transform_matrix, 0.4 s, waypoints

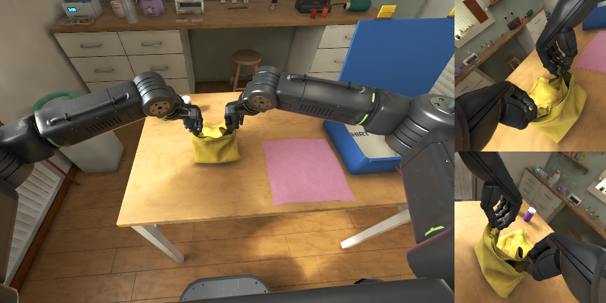R 543 -51 127, -12 11 -99, 94 34 -8, 0, tips 14 38 102, 17 50 106, 4 49 105, -11 44 102, -23 45 91. L 541 56 125, -13 -11 -99, -93 35 8, 0, tips 13 -39 101, 19 -49 105, 3 -47 104, -11 -44 102, -23 -46 92. Base. Camera 130 -6 541, 62 -5 -79, -8 -100 0
right matrix: -0.329 0.936 -0.124 0.543 0.933 0.342 0.112 -0.051 0.147 -0.078 -0.986 0.127; gripper: 0.000; thumb: 0.014 0.038 0.102; index: 0.017 0.050 0.106; middle: 0.004 0.049 0.105; ring: -0.011 0.044 0.102; little: -0.023 0.045 0.091
left matrix: -0.331 -0.935 -0.128 0.541 -0.932 0.346 -0.113 0.056 0.150 0.082 -0.985 0.125; gripper: 0.000; thumb: 0.013 -0.039 0.101; index: 0.019 -0.049 0.105; middle: 0.003 -0.047 0.104; ring: -0.011 -0.044 0.102; little: -0.023 -0.046 0.092
base: 0.000 0.000 0.000

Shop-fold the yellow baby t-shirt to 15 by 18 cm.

right matrix: -0.317 0.923 -0.220 0.639 0.939 0.338 0.068 -0.053 0.137 -0.185 -0.973 0.091; thumb: 0.015 0.051 0.096; index: 0.017 0.038 0.101; middle: 0.004 0.044 0.103
left matrix: -0.317 -0.922 -0.222 0.637 -0.938 0.339 -0.068 0.056 0.137 0.187 -0.973 0.089; thumb: 0.015 -0.050 0.096; index: 0.017 -0.039 0.101; middle: 0.004 -0.045 0.103
